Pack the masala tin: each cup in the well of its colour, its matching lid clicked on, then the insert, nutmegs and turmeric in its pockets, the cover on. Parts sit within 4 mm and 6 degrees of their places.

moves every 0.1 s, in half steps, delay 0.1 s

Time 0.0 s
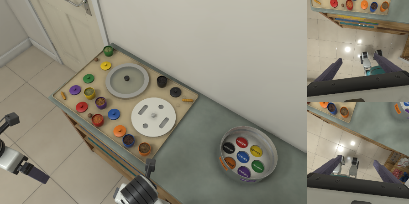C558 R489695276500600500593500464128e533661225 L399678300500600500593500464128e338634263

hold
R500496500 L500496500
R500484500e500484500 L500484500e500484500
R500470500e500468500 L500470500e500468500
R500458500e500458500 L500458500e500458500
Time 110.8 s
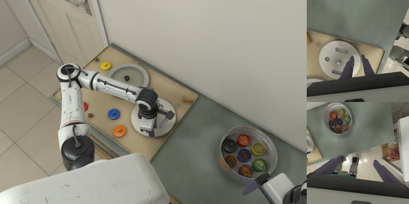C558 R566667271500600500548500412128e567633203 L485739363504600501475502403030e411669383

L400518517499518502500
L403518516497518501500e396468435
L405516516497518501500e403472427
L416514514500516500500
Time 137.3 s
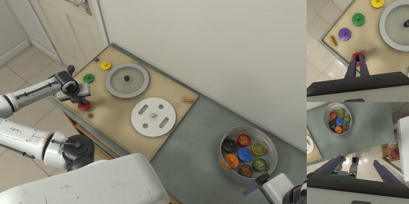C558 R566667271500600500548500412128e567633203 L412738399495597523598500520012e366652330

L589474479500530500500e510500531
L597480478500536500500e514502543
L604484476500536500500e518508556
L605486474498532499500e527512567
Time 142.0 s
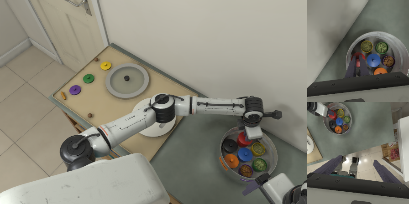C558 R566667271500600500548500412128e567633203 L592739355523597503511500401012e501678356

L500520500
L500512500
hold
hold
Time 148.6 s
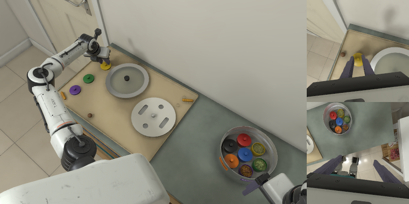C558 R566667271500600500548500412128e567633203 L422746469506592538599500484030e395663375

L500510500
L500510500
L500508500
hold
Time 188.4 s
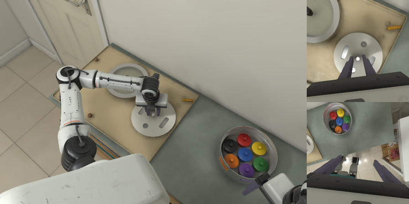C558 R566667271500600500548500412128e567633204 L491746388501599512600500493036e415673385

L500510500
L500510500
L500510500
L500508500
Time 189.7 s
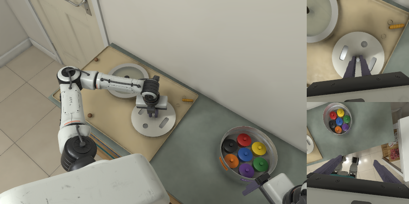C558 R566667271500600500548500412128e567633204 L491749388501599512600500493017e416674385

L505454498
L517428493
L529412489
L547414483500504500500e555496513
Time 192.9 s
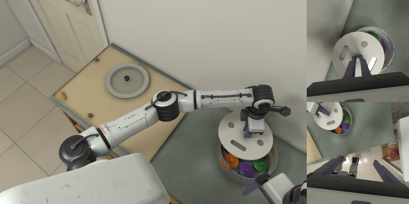C558 R566667271500600500548500412128e567633203 L587722353512599499490500400017e505668353

hold
hold
L500498500
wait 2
L502500482
L508502460
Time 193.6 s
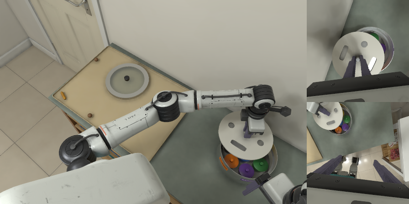C558 R566667271500600500548500412128e567633203 L587722352512599498490500400017e505668352

L511504440
L511508434
L510520450e508504484
L505534474
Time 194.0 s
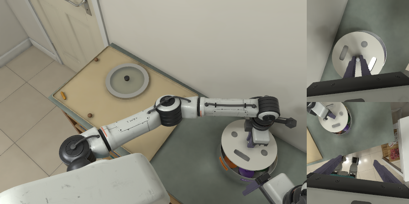C558 R566667270500600500548500412128e567633203 L589725339512599499490500400017e508669348

L501538492
L501538498
L500532500
L500524500
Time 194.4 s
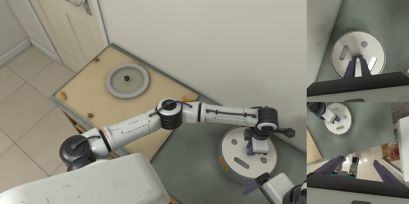C558 R566667271500600500548500412128e567633204 L590733338512599499490500400017e507673348

L500512500
hold
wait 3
L500502500500500500519
hold
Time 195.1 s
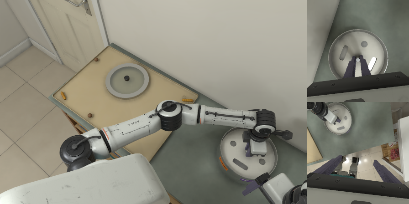C558 R566667271500600500548500412128e567633204 L590735338512599499490500400017e507674348

hold
hold
hold
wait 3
L497480501
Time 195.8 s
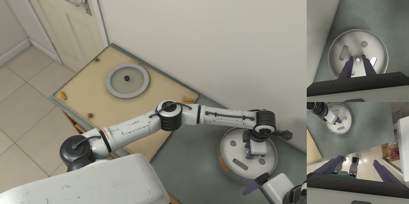C558 R566667271500600500548500412128e567633204 L590735338512599498490500400036e507674348

L490458503500498500500
L466448511502492501500
L438452518501488503500
L416474527499484502500
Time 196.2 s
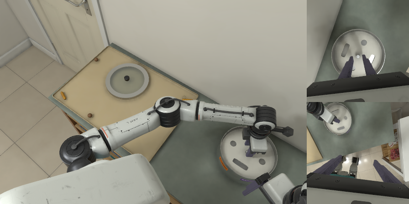C558 R566667270500600500548500412128e567633203 L582725340512599500495501400036e502672356

L402498530499480502500
L395512530499480504500e423518576
L395514530499480504500
L395514530498480506500
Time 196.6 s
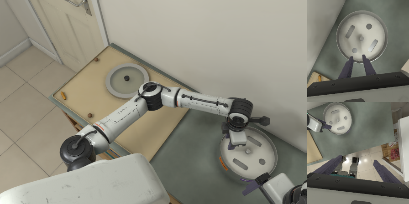C558 R566667271500600500548500412128e567633204 L563726346511599502508501400036e485676373

L395514530498480506500
L397516531499478504500
L395514530499478504500
L395514530498480506500
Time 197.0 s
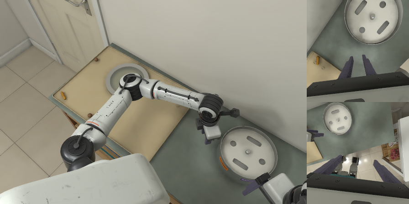C558 R566667271500600500548500412128e567634203 L541729352510599503524501403036e466679383

L396514528498480506500
L395514530499480504500
L395514530499480504500
L395514530498480506500
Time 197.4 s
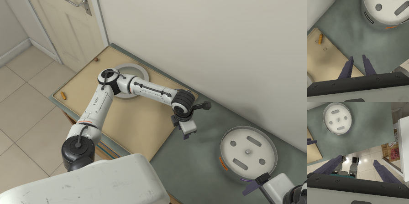C558 R566667271500600500548500412128e567634204 L515732359507600504540500408036e443679388

L398514529499480504500
L398514529497480503500
L397514531497480503500
L397512531499480504500
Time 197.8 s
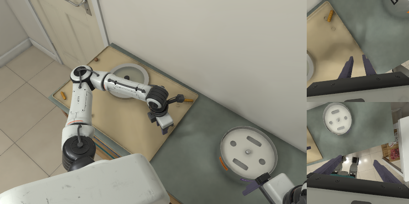C558 R566667271500600500548500412128e567634204 L495734365505600503552500415036e417673385

L398512529499480504500
L399512527499480504500
L398512529499480504500
L398512529499480502500e410448427
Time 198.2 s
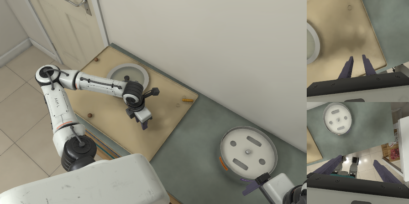C558 R566667271500600500548500412128e567634204 L473737371503600503565500424036e394660373

L397512531499480502500e418456421
L398512529497480501500e429460419
L398512529497480503500e441462421
L398512529499480504500e455468426
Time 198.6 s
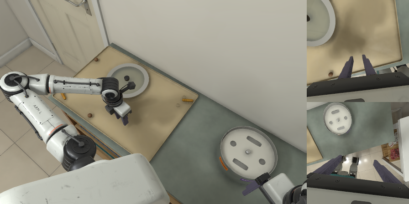C558 R566667271500600500548500412128e567633203 L448740378502600501577499436036e378651355

L398512529499480502500e461474426
L400512530499480502500e470480436
L402512528499482504500e477486447
L415510524499484502500
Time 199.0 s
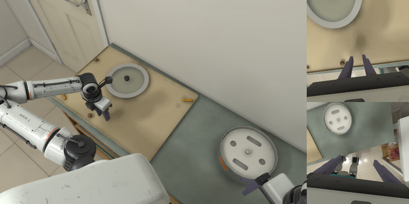C558 R566667271500600500548500412128e567633203 L425743384501600501585500448036e371647341

L431508520499486502500
L450506514499490502500
L469504510499494502500
L485500505
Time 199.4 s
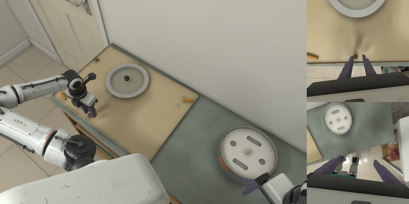C558 R566667271500600500548500412128e567633203 L414744387500600500589500455036e369646336

hold
hold
hold
hold
L500504500
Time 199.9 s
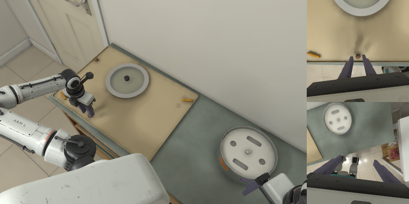C558 R566667271500600500548500412128e567633203 L413744388500600500589500455036e369645336

L500508500
L500510500
L502510501
L502512501
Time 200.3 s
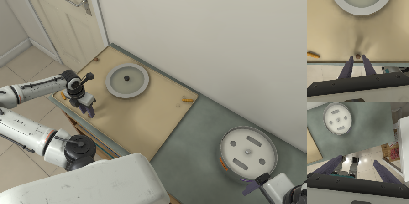C558 R566667271500600500548500412128e567633203 L413746388500600500589500455036e369646337

L500512500
L498512499
L500510500
L502510501
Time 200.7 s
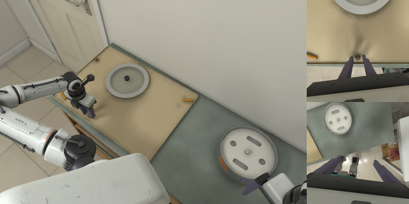C558 R566667271500600500548500412128e567633203 L413748388500600500589500455036e369646338

L500512500
hold
hold
L500500500500498500464
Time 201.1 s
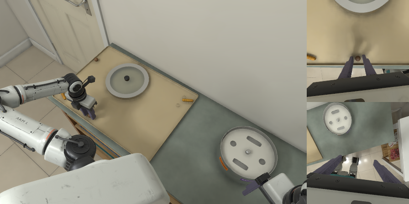C558 R566667271500600500548500412128e567633203 L413750388500600500589500455036e370647338

hold
L500500500500500500500
hold
hold
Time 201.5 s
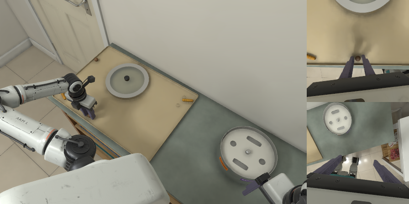C558 R566667271500600500548500412128e567633203 L413750387500600500590500456020e370647338

hold
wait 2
L514486497
L532472493
L559468485500504500500e508502518
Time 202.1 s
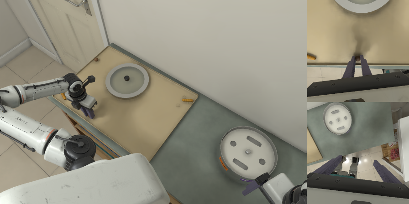C558 R566667271500600500548500412128e567633203 L415748387500600500590500456020e370646339

L584470479500508500500e513508535
L598474476500514500500e523512553
L601480473500518500500e530520564
L604484472499518497500
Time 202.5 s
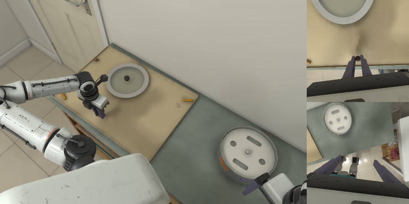C558 R566667271500600500548500412128e567633203 L434742383499600500586501449020e375649349

L606484472499518497500
L605486474498516499500
L605486474500514500500
L605486474501514498500
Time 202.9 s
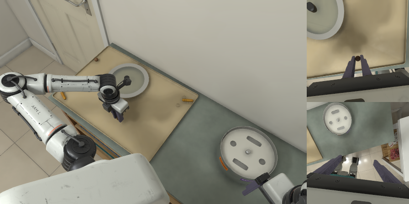C558 R566667271500600500548500412128e567633203 L460738376499600500578501437020e387656368

L606488472501514498500
L604488472498514499500
L605488474498514499500
L605486474501514498500
